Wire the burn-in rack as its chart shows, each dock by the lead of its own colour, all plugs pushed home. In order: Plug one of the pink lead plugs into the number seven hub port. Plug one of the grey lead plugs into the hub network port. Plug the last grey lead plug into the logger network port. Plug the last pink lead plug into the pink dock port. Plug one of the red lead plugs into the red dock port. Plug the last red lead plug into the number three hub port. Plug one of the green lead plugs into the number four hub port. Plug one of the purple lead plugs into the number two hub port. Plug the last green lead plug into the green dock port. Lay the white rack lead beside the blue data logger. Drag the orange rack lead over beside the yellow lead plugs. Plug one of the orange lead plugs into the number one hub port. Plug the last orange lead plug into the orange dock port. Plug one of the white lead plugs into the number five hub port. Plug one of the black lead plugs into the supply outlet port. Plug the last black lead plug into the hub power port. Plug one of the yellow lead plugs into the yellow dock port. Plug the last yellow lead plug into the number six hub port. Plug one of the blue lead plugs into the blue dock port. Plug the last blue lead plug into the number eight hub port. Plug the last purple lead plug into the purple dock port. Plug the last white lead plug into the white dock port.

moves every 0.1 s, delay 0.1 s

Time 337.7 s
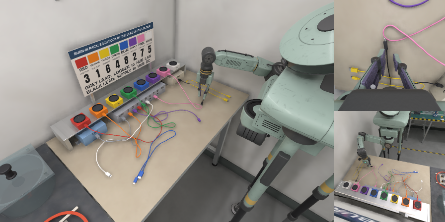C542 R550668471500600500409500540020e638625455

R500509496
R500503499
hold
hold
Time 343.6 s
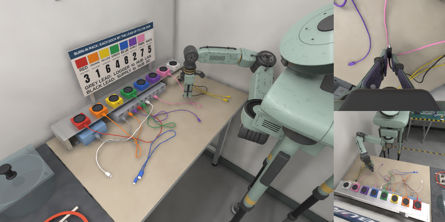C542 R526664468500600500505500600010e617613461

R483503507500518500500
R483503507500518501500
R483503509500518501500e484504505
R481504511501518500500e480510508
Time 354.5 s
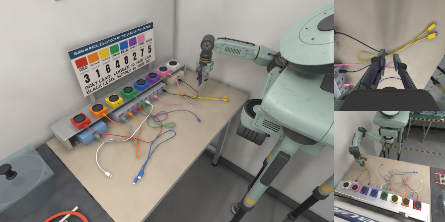C542 R551658485500600500580500441020e633609452

R522507498499518500500
R523505498499519499500
R522505497500519499500
R521506497500518500500
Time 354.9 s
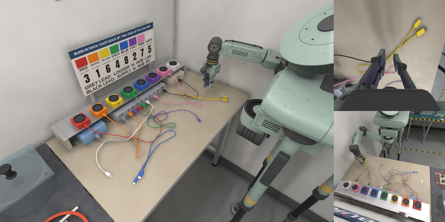C542 R561660484500600500561500421020e641612447

R523506497500518500500
R524506497500518500500
R523505497500518500500
R522505499500519500500e514496483
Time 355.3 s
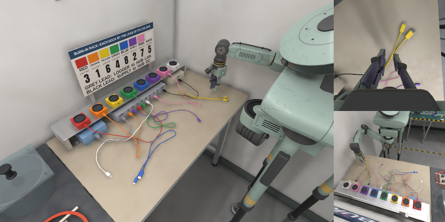C542 R571663483500600500538500407020e649611440

R523506499500519500500
R524508498499519500500
R523510497499518500500
R521512497500518500500
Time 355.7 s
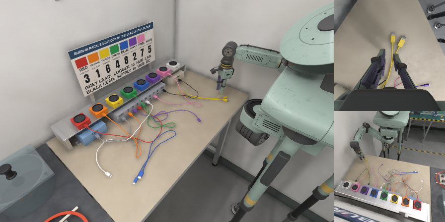C542 R580666482499600500511500401020e655611433

R516513497500514499500e509499486
R511513498500510499500
R505509499500505500500
hold
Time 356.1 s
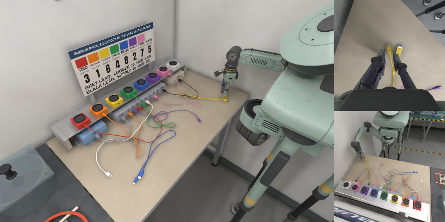C542 R586671481500600500492500400020e659611427

R500500500500500500500
hold
hold
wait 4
R503501501500497500500
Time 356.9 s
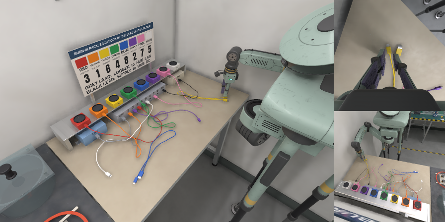C542 R586671481500600500492500400020e659611427

R507503502500494500500
R511505503500491500500
R512507503500489500500
R511510502500490500500
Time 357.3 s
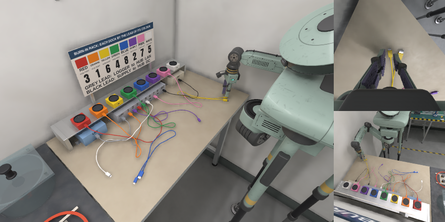C542 R589672482500600500500500400020e660613426

R508511501500493500500
R504510500500496500500
R501507500
R500504500
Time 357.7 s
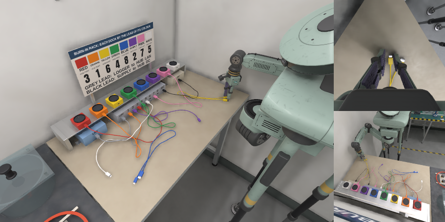C542 R592677482500600500511500401020e663618425

hold
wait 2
R498499499
R496499499
R493500499
